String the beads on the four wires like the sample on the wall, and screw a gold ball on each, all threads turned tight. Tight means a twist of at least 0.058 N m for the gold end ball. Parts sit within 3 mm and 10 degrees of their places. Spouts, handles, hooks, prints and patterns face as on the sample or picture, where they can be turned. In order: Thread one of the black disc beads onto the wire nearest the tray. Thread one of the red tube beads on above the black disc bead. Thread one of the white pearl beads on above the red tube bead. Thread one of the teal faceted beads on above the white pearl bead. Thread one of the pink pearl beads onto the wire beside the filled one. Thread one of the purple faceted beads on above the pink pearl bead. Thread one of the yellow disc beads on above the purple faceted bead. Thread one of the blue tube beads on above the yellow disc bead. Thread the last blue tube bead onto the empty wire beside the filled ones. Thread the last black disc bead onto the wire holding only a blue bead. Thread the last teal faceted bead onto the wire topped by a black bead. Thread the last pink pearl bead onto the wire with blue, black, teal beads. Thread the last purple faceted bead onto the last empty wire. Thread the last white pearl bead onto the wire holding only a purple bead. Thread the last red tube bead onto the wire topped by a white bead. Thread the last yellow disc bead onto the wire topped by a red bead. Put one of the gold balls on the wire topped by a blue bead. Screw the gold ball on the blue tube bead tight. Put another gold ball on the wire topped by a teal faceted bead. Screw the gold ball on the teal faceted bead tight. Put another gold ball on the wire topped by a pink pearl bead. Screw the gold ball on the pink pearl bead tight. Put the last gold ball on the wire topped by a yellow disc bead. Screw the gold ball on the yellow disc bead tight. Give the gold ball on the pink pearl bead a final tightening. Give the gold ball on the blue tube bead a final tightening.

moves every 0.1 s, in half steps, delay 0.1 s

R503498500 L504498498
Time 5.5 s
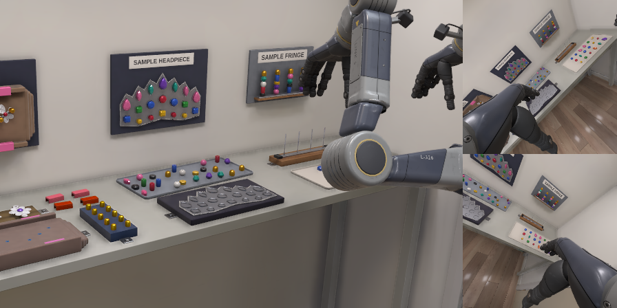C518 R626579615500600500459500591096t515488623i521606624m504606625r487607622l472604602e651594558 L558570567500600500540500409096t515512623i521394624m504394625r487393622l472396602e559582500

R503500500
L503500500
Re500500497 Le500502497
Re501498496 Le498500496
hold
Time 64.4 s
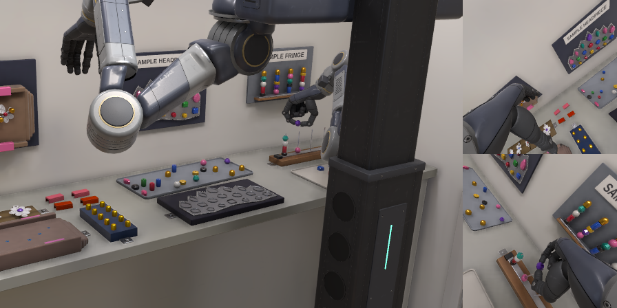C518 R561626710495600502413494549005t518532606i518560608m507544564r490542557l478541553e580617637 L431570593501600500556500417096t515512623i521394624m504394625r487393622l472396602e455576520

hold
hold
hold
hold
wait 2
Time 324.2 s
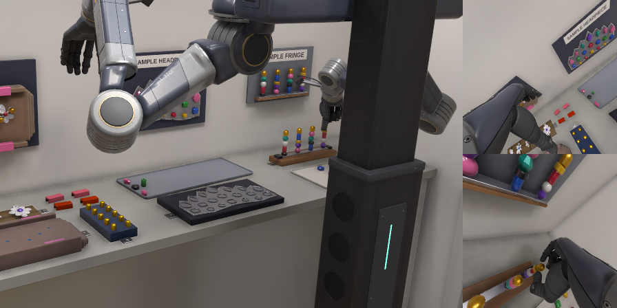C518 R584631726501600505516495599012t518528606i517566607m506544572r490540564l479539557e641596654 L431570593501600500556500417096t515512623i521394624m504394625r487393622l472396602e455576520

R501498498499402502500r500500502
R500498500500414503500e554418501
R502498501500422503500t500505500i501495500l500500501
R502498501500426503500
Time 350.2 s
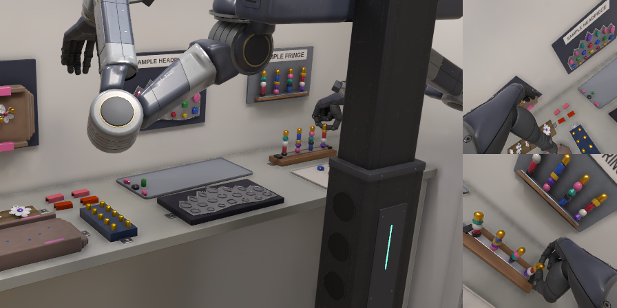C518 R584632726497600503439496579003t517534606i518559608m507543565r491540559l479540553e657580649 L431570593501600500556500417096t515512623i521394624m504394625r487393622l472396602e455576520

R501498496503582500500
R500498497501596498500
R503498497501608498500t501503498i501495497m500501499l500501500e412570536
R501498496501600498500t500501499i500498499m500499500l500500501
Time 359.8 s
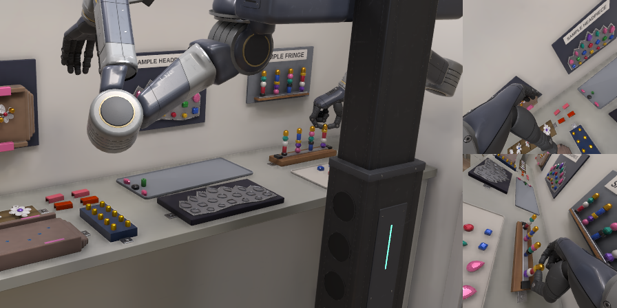C518 R583632726495600499402495481005t518531606i518560608m507543574r490540566l479539559e648575668 L431570593501600500556500417096t515512623i521394624m504394625r487393622l472396602e455576520

R503500500500556500500e534512453
R504500498501584498500t500505498i501494498m500500497r500500497
R503498497501592498500m500500497r500500497l501501498e544502432
R503498497500584500500t500504499m500500497r500500497l501501498
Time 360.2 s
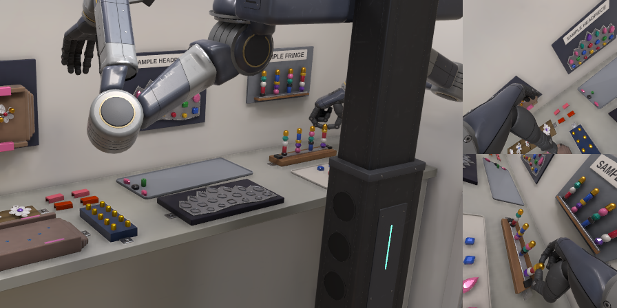C518 R583632727496600501403496525003t518533605i519559607m507543570r490540563l479539557e653576660 L432570593501600500556500417096t515512623i521394624m504394625r487393622l472396602e455576520

R501498498502564501500m500500497r500500497l501501498
R500498497502534501500m500500497r500500497l500500498e512492486
hold
Rm500500497r500501497l500500498
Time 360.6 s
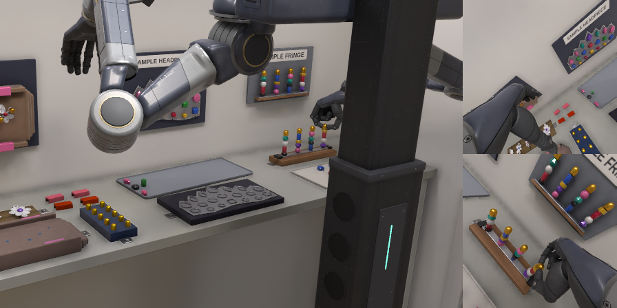C518 R584632727496600503420495560003t517533606i519559608m507543566r491540559l479540554e658575653 L431570593501600500556500417096t515512623i521394624m504394625r487393622l472396602e455576520

hold
R501500498500508500500
R503500497500534500500m500501498r499501499l500501499
R503500497500550500500
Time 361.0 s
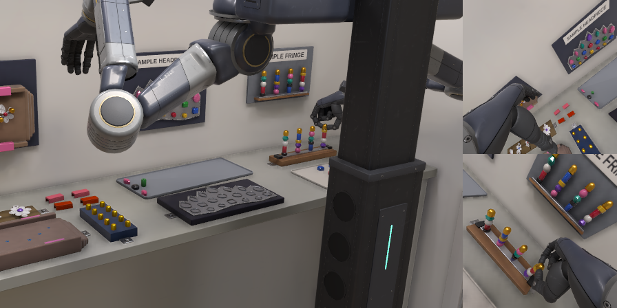C518 R584632727496600503424495565003t517533606i519559608m507543564r491541557l479540552e658575652 L431570593501600500556500417096t515512623i521394624m504394625r487393622l472396602e455576520

R501500498500532500500
Rm500501500r500502499l500501499
R500498497500502500500
hold
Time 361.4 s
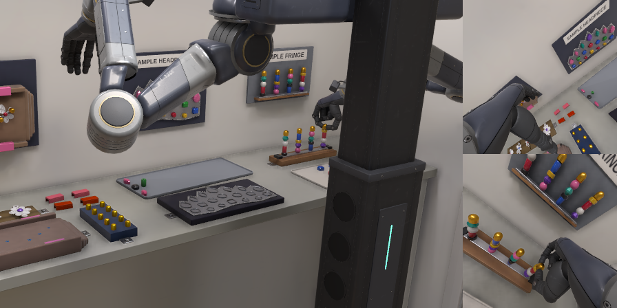C518 R584632726497600504438495578004t517533606i519559608m507545563r490542556l478542551e659576651 L431570593501600500556500417096t515512623i521394624m504394625r487393622l472396602e455576520

R501500498
hold
hold
R500500497501524498500
R500500497501548498500
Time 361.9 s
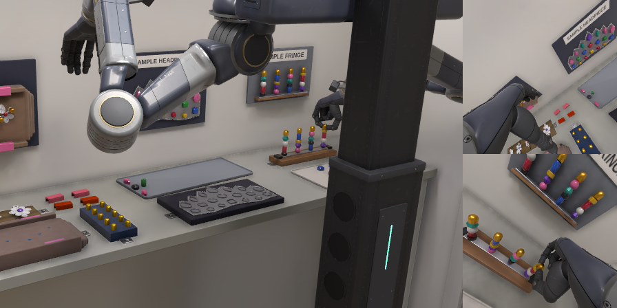C518 R584632726497600504440495580004t517533606i519559608m507545563r490543556l478542551e658576651 L431570593501600500556500417096t515512623i521394624m504394625r487393622l472396602e455576520

R501500498500556500500
R501498498500554500500
R501498498502534501500
R501500498502512501500
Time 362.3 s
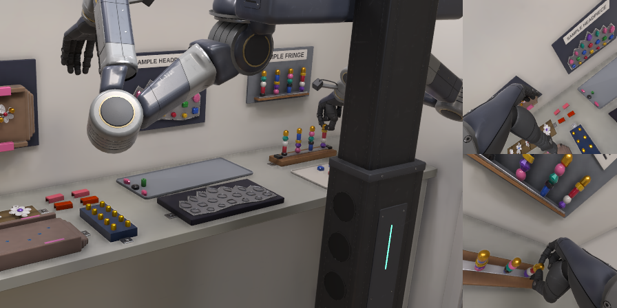C518 R584632726499600505475495597004t517533606i519559608m507545563r490543556l478542551e653586649 L431570593501600500556500417096t515512623i521394624m504394625r487393622l472396602e455576520

Rt503504498
hold
R501500498498504499500
R500500497498528499500
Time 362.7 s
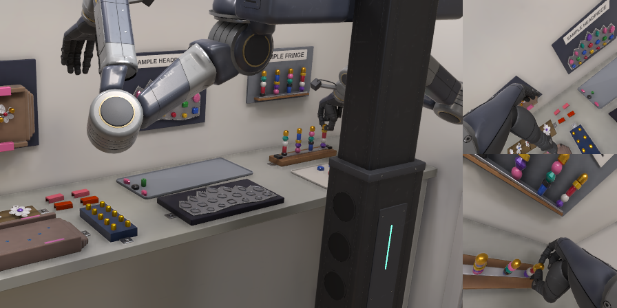C518 R584632726499600505478495597004t518533606i519559608m507545563r490543556l478542551e652588648 L431570593501600500556500417096t515512623i521394624m504394625r487393622l472396602e455576520

R500500497500550500500e464536514
R500498497502538501500
hold
hold
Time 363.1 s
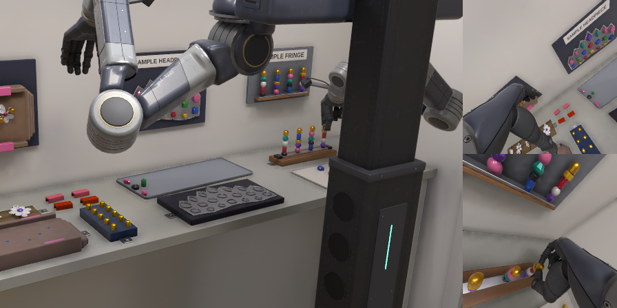C518 R584632726500600505503495600004t518533606i519559608m507545563r490543556l478542551e647593650 L431570593501600500556500417096t515512623i521394624m504394625r487393622l472396602e455576520

hold
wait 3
Rt500502499i500497499
R500496497500496500500t501500500i500499500
R500498500498470499500t500498500i500501500
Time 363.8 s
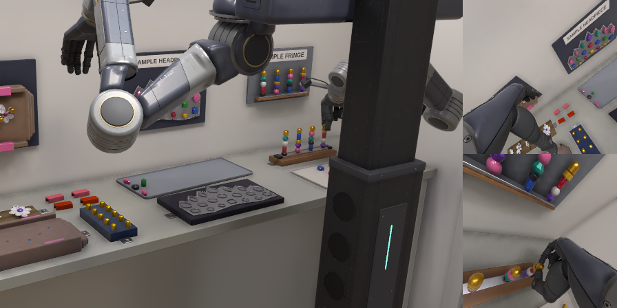C518 R584632726500600505502495600004t518533606i518559608m507545563r490543556l478542551e647593650 L431570593501600500556500417096t515512623i521394624m504394625r487393622l472396602e455576520

R500502500500440500500t500496501i500502499e543452489
R501502498500428500500t500496500i500504499
R501500498500426500500t500495500i499506500m500499503r500499502l500499501
R500498500502428501500t500503499i500497500m499498511r500497510l501497509
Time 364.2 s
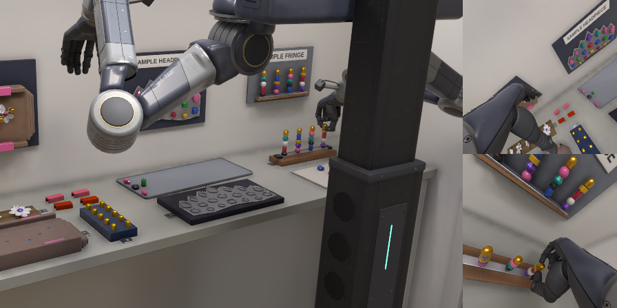C518 R584632726499600504459496591010t518529607i518563607m507545563r490543556l478542551e655584649 L431570593501600500556500417096t515512623i521394624m504394625r487393622l472396602e455576520

R502498501502430501500t500505500
R502498501500432500500t500505500i500495500
R502498501499434502500t500504500i501495500
R500498500499428502500t500499499i500499499
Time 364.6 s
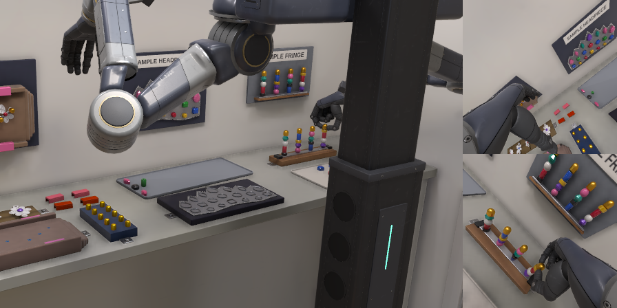C518 R584632727497600503419496558005t518532607i518560608m506543573r490540566l479539559e659571654 L431570593501600500556500417096t515512623i521394624m504394625r487393622l472396602e455576520

R497498497500416503500t500501498i501496498m500501499r500500499l500500499
R497500497502410501500t500504497i501494496m501500497r500500497l500500497
R497500497502414501500l501500497e452494566
R500498497500432500500t500506498i501494497m500500497r500500497
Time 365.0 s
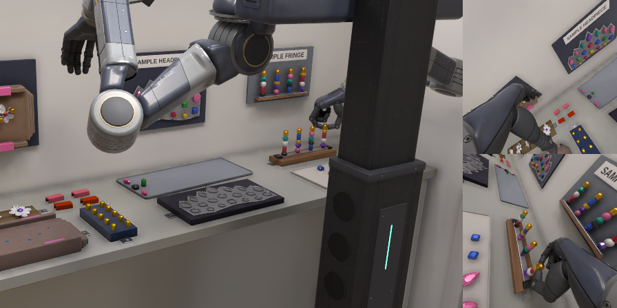C518 R583632727495600500400495499004t519533606i519559607m506543572r490540564l479539558e652574663 L431570593501600500556500417096t515512623i521394624m504394625r487393622l472396602e455576520

R500496497500486500500t499505498m500500497r500500497l501501497
R503498497500542500500i501494497m500500497
R503498497500576500500m500500497r500500497e546506439
R504498498501590498500m500500497r500501497l500500498
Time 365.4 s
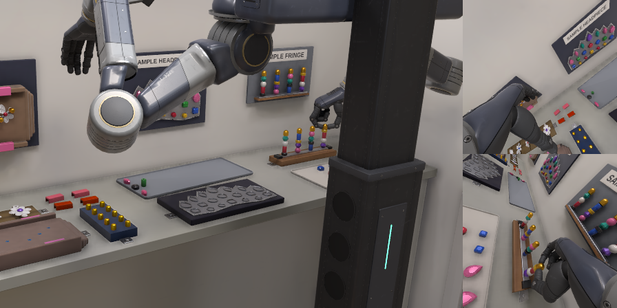C518 R583632727495600500400495502003t518533606i519559608m507543568r490540561l479540555e650574666 L431570593501600500556500417096t515512623i521394624m504394625r487393622l472396602e455576520

R504498498501586498500
R503500500500576500500i501493497m500500497r500501497l500500498
R501500498500570500500e515502470
R501500496502568501500e497546463
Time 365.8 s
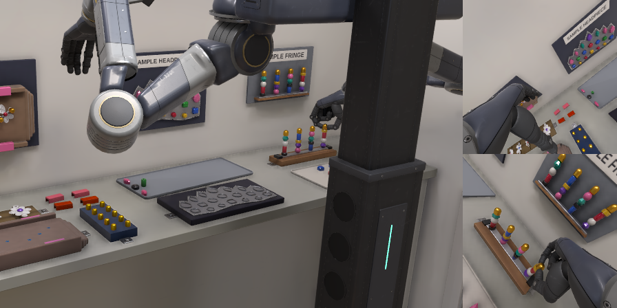C518 R584632727497600503420496560003t517533606i518559608m506543565r490541558l479540553e658572655 L431570593501600500556500417096t515512623i521394624m504394625r487393622l472396602e455576520

R501500496502570501500t502505498m500501499r499501499l500501499e482568466
R501500498500572500500
R501500498498584499500
R503500497500596500500
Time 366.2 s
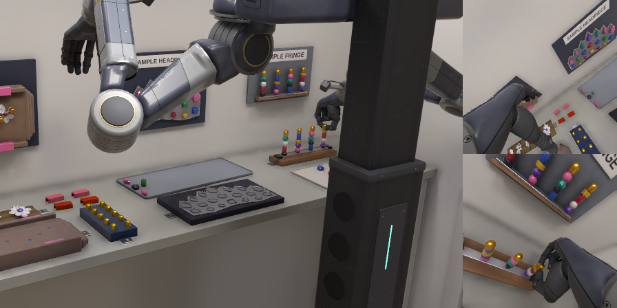C518 R584632726498600505462495593003t516533606i518559608m506544563r490542556l478541551e656583648 L431570593501600500556500417096t515512623i521394624m504394625r487393622l472396602e455576520

R503500497500590500500
R503500497498574499500e440540533
R503500497500546497500
hold
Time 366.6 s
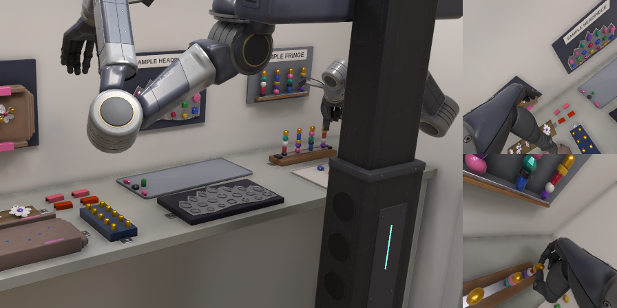C518 R584632726501600505522495597003t515533606i519559608m506544563r490542556l478541551e642597651 L431570593501600500556500417096t515512623i521394624m504394625r487393622l472396602e455576520

hold
hold
R503500497
R503500497499514502500
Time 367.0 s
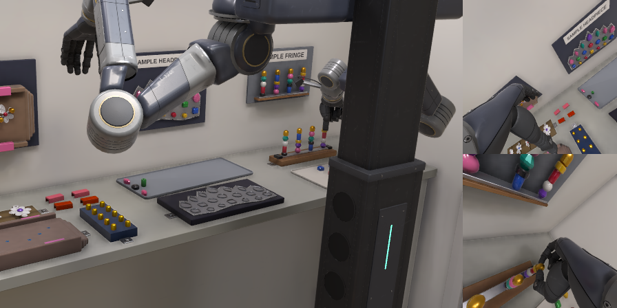C518 R584632726502600506525494597003t515533606i519559608m506544563r490542556l478541551e640598652 L431570593501600500556500417096t515512623i521394624m504394625r487393622l472396602e455576520

R503500497499542502500t505505497m500501499r500501499l500501499
R501500496500548500500
R500500497501528498500
hold
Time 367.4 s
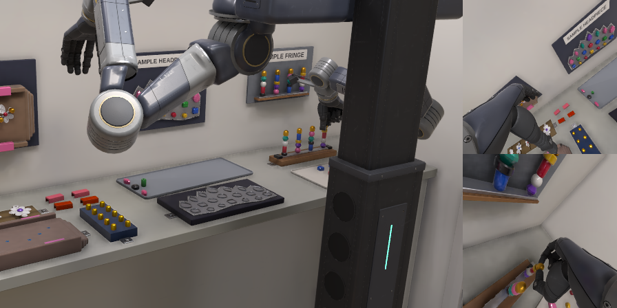C518 R584632726503600505548494588004t516533606i519559608m506545562r490543556l478542551e634601656 L431570593501600500556500417096t515512623i521394624m504394625r487393622l472396602e455576520

hold
hold
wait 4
R500498497t504504498i500495497
R501496498499494502500t501502499i500498499e507494504
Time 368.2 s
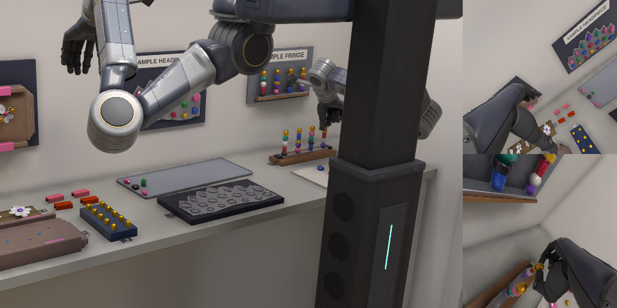C518 R584632726503600505549494587004t516533606i519559608m506545562r490543556l478542550e633601657 L431570593501600500556500417096t515512623i521394624m504394625r487393622l472396602e455576520

R501498498499468502500t500499500i500501500e531486485
R503500500500438500500t499498500i500502500
R502500501500410500500t500496500i500503500e576462454
R500500500500394500500t500495501i500504500
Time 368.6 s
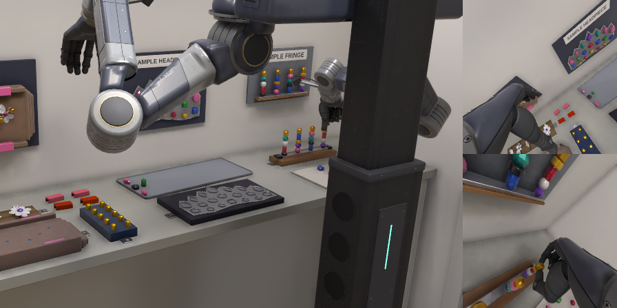C518 R584632726502600505526495596006t515532606i518561608m506545562r490543555l478542550e640598653 L431570593501600500556500417096t515512623i521394624m504394625r487393622l472396602e455576520

R500500500500400503500t501495501i500505500m500499505r500499502l500499501e575424480
R502498501500412503500t501498500i499504500m500499506r500498506l501498505
R502498501502420501500t502505500i500495500m500499511r500498510l501497509
R502498501500426503500i500495500
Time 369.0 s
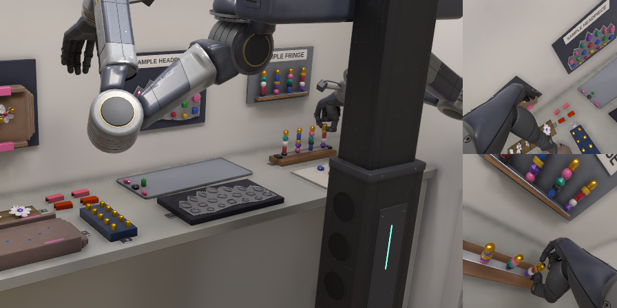C518 R584632726499600504454496588013t516527607i518566608m506544566r490541558l478541552e656583649 L431570593501600500556500417096t515512623i521394624m504394625r487393622l472396602e455576520

R502496501499428502500t501505500i500494500
R500496503500428500500i501494499
R499498502502422501500t500499499i500499499
R498498499500412503500i500498498
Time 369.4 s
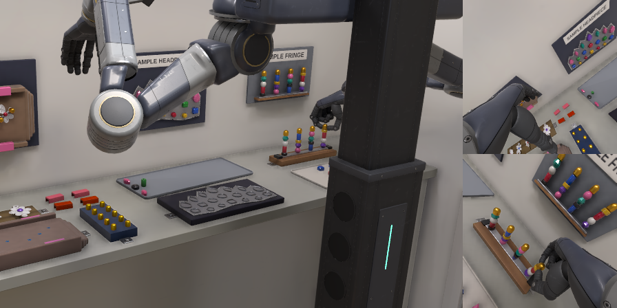C518 R584632726497600502414496550005t517532607i518560609m506544574r490540566l479539560e657574655 L431570593501600500556500417096t515512623i521394624m504394625r487393622l472396602e455576520

R498498499500410503500t500502497i501496497m500500497r500500497l500501498
R497498497502416501500t500504498i501494497l501500497
R498498496500442500500m500500497r500500497l501501497e465484551
R501496496500494500500t500505498i501493497m500500497r500500497l501501497
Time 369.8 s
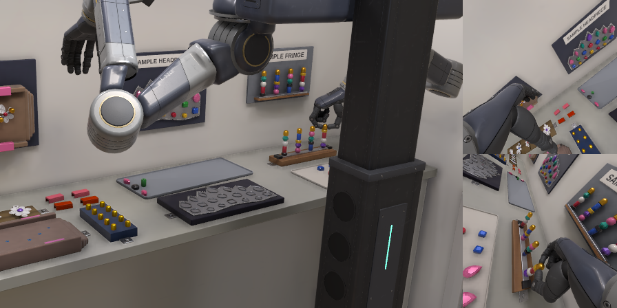C518 R583632727495600500401495488004t518532605i518559607m507544572r490540564l479539558e648575667 L431570593501600500556500417096t515512623i521394624m504394625r487393622l472396602e455576520

R503498497500540500500m500500497
R503498497500566500500m500500497r500500497l500500498e538510446
R503498497501574498500t500505498m500500497r500501497l500500498
R503498497501566498500m500500497l500500498
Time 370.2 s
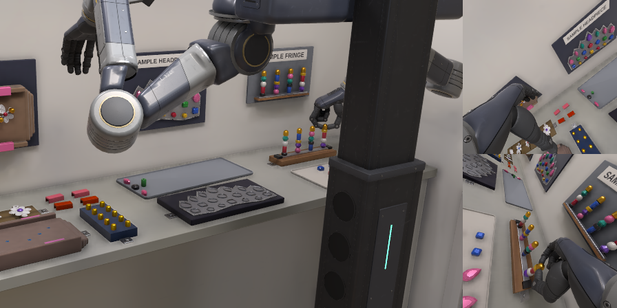C518 R583632727495600500400495507003t517533606i518559608m507544568r490541561l479540555e652575663 L431570593501600500556500417096t515512623i521394624m504394625r487393622l472396602e455576520

R501498498500548500500e522494471
R501498498502524501500t503505497m500500497r500501498l500501498
hold
hold
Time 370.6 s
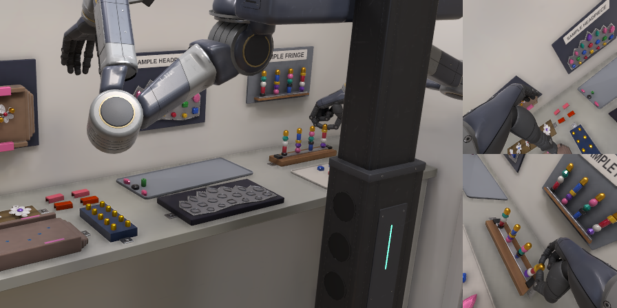C518 R583632726496600502409495542003t515533606i518559608m507544565r490541558l479540553e657575656 L431570593501600500556500417096t515512623i521394624m504394625r487393622l472396602e455576520

R503500500498530499500m500501499r500501498l500501499
R503500500498554499500
R503498497502538501500
R500496497502514501500e505492497
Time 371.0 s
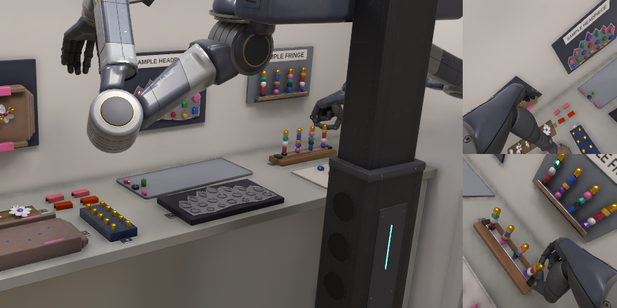C518 R584632727497600503420496559003t515534606i518559608m507545563r490543556l478542551e658573654 L431570593501600500556500417096t515512623i521394624m504394625r487393622l472396602e455576520

hold
hold
hold
hold
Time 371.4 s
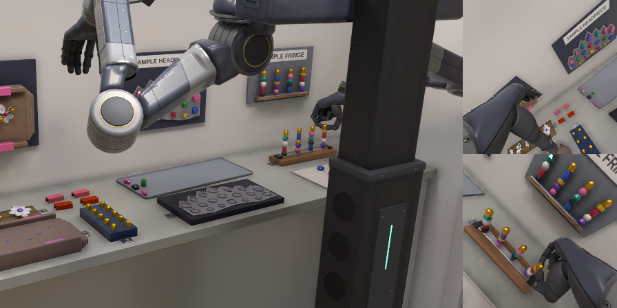C518 R584632727496600503423495564003t515534606i518559608m507545563r490543556l478542551e659572653 L431570593501600500556500417096t515512623i521394624m504394625r487393622l472396602e455576520

Rt505504498i501493497
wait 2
Rt505508496i502490495r500500501
Rt506512493i503487492
hold
R500498497500504500500i503487492r499501500
R501498496500520500500
R500498494500538500500
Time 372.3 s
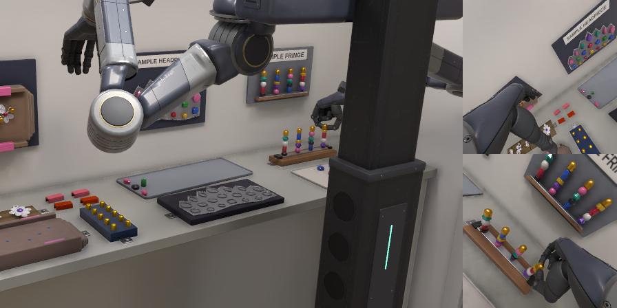C518 R584632727496600503425495566003t516534606i518558608m507545563r490543556l478542551e659572653 L431570593501600500556500417096t515512623i521394624m504394625r487393622l472396602e455576520

R498498493500554500500
R498498493500564500500
R498496493501568498500
R498496493501570498500
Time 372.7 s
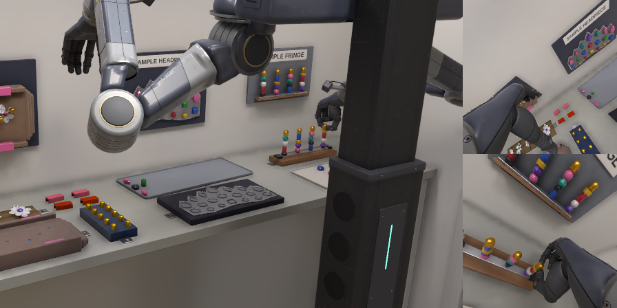C518 R585633727498600504458496591002t516535605i519558607m507545563r489543556l478542551e658578650 L432570593500600500556500417096t515512623i521394624m504394625r487393622l472396602e455576520

R497496495503570500500
R498496496503570500500
R497496495500570500500e442542532
R497496495500568500500
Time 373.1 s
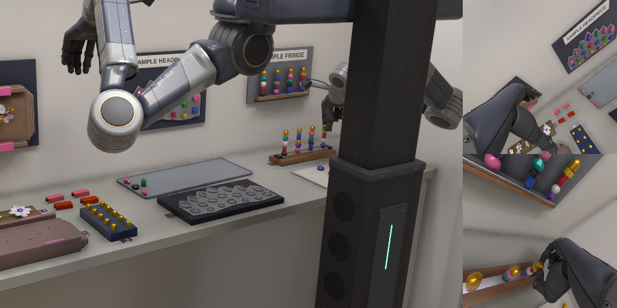C518 R585632726500600505509495599002t516535605i519558607m507545563r489543556l478542551e648592651 L432570593500600500556500417096t515512623i521394624m504394625r487393622l472396602e455576520

R497496497501560498500
R497496497501548498500t504509496i501490495
R498496499501528498500t501503499i500496499e475504523
Rt500499500i500501500
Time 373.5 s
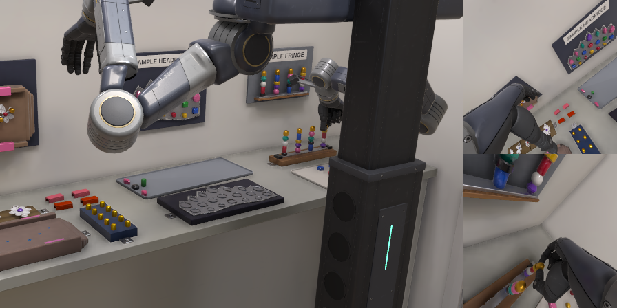C518 R584632726502600505548495588002t516534606i518558608m507545563r489543556l478542551e637598657 L431570593501600500556500417096t515512623i521394624m504394625r487393622l472396602e455576520

R500498497t500498500i500502499
Rt501497499i500503499
Rt501496499i500503499
Rt501494501i500506500m500499505r500498504l501498502
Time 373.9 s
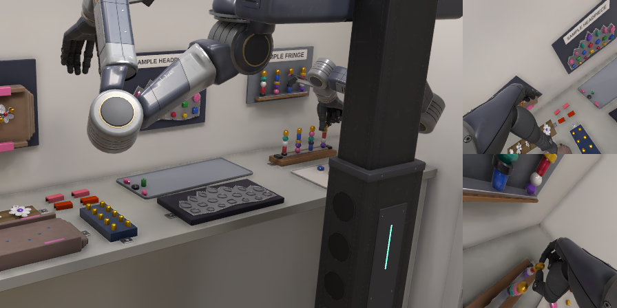C518 R584632726503600505549494587007t516532606i518562608m507545563r489543556l478542551e636597659 L431570593501600500556500417096t515512623i521394624m504394625r487393622l472396602e455576520

Rt501497501i499505500m500500506r500499504l500499503
Ri499503500m500500506r500499505l501498506
Rt501500500m500500506r500500502
Rr500500502l500499502
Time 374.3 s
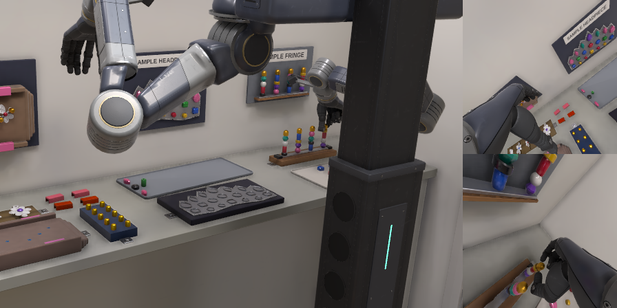C518 R584632726503600505549494587013t516528606i517567608m507545569r490542561l478540555e636597659 L431570593501600500556500417096t515512623i521394624m504394625r487393622l472396602e455576520

Rm500499504r500500502l500500502
hold
Rr500500502
Rl501500502
R501496498r500499501
R501486498500496500500r500499501
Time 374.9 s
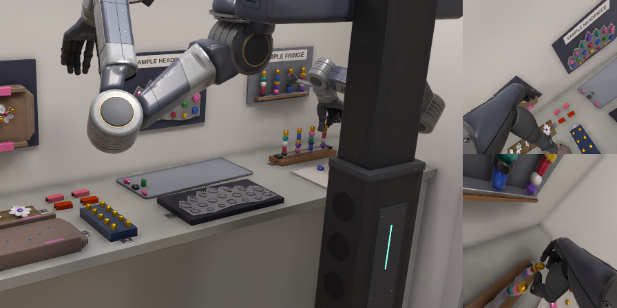C518 R584632726503600505549494587013t517527606i517567608m507543574r490542564l478539558e636597659 L431570593501600500556500417096t515512623i521394624m504394625r487393622l472396602e455576520

R501476498500488500500
R497476497500466500500r500499501
R492482494500442500500e548478475
R489488491500426500500r500499501e561468465
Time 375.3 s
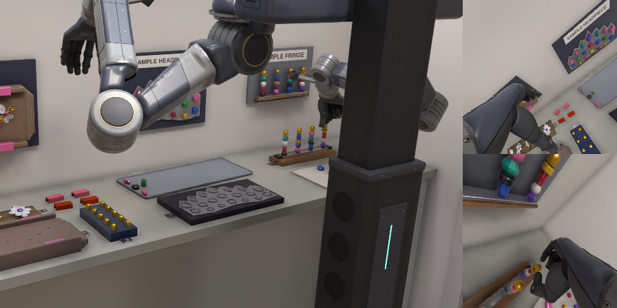C518 R584628726503600505537495593013t517527606i517567608m507543574r490541565l479539560e639596658 L431570593501600500556500417096t515512623i521394624m504394625r487393622l472396602e455576520

R488492490500418503500e562458464
R486494491500414503500e560448469
R485498490499412502500e553438484
R485498490499414502500e541432501
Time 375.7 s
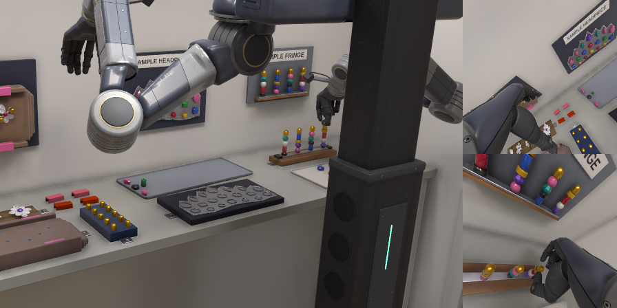C518 R581626724500600505478495597013t517527606i517567608m507543574r490540566l479539560e652587651 L431570593501600500556500417096t515512623i521394624m504394625r487393622l472396602e455576520

R486498491500418503500e531432513
R488498492500422503500e516446521
R488500492502424501500e498472527
R487500494502422501500e483498533
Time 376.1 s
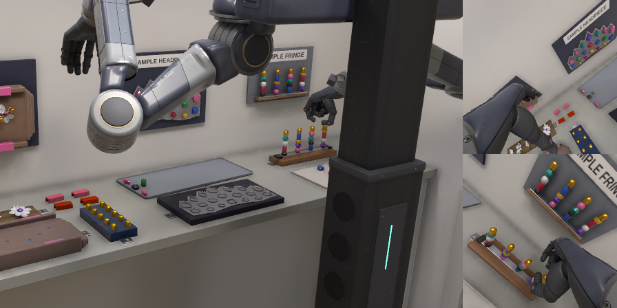C518 R577627721497600503424496565013t517527606i517567608m507543574r490540566l479539560e659573653 L431570593501600500556500417096t515512623i521394624m504394625r487393622l472396602e455576520

R485502490499416502500e469510542
R483502489499418502500e463510550
R485504490502426501500e462502551
R489510491502444501500
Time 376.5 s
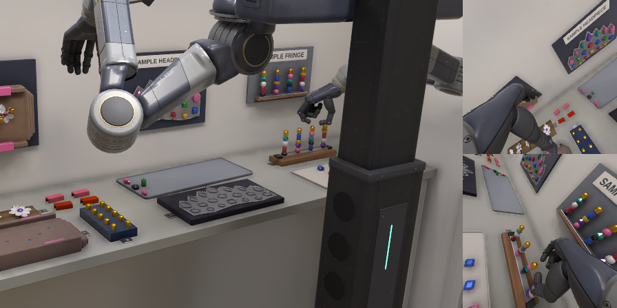C518 R574627720496600500401496510013t517527606i517567608m507543574r490540566l479539560e653573662 L431570593501600500556500417096t515512623i521394624m504394625r487393622l472396602e455576520

R495518493500468500500
R500520494500486500500
R501516498500494500500
R501508498
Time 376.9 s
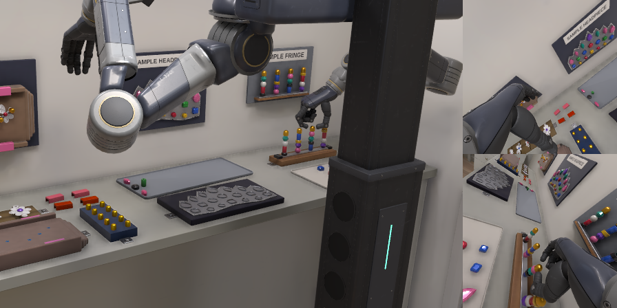C518 R572631718495600499402495481013t517527606i517567608m507543574r490540566l479539560e648575668 L431570593501600500556500417096t515512623i521394624m504394625r487393622l472396602e455576520

R501502498
hold
hold
Rt501505500i501495500
hold
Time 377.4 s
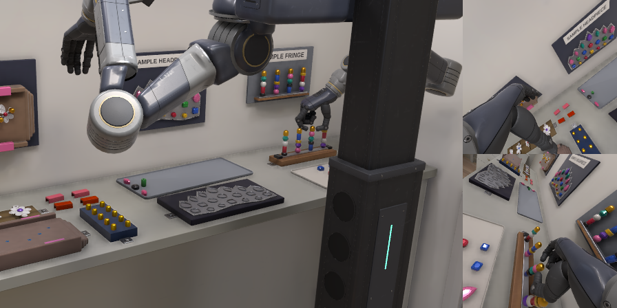C518 R572632718495600499402495480012t517527606i517567608m507543574r490540566l479539560e647575668 L431570593501600500556500417096t515512623i521394624m504394625r487393622l472396602e455576520

R500498500502502501500t500504500
Rt500502500i501495500
Rt499497500i500495500
R500498497500504500500i500495500
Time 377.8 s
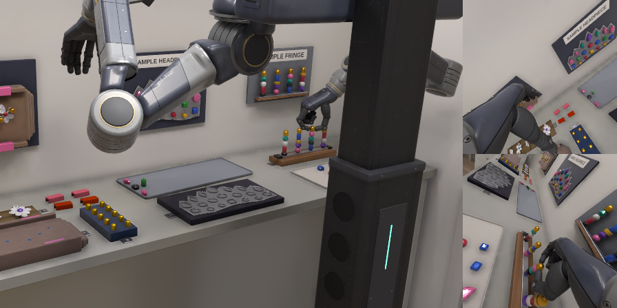C518 R572632719495600499402495481005t518532607i519561608m507543574r490540566l479539560e647575668 L431570593501600500556500417096t515512623i521394624m504394625r487393622l472396602e455576520

R501500498500522500500t500500499i500499499
R503500500500544500500t501504499i501498498m500500498r500501498l500500498e524502468
R506500500500564500500t501507498i501496497m500500497r500500497
R506500500500574500500m500500497l501500497
